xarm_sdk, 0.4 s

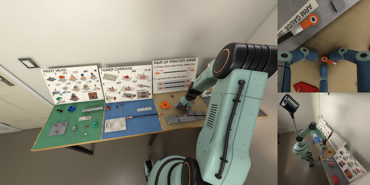R 398 -220 4, 1 0 -100, 91 41 1, 25, tips 0 -21 133, 18 10 132, -18 10 133. Base. Head -8 50. Camera 47 199 696, 64 -9 -77, -14 -99 0
arm.set_servo_cartesian([397.9, -219.5, 4.2, 179.7, 0.0, 114.0])
arm.set_gripper_position(152)
arm.move_thumb(0.0, -20.7, 132.7)
arm.move_index(18.1, 10.0, 132.5)
arm.move_middle(-18.0, 10.1, 132.8)
base.move(0.0, 0.0, 0.0)
head.move(-7.9, 50.0)

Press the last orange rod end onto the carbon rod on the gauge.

arm.set_servo_cartesian([398.1, -218.8, -2.7, 179.7, 0.1, 114.0])
arm.set_gripper_position(141)
arm.move_thumb(0.0, -18.5, 132.5)
arm.move_index(15.9, 9.0, 132.3)
arm.move_middle(-16.0, 9.2, 132.7)
base.move(0.0, -0.2, 0.0)
head.move(-7.7, 50.0)
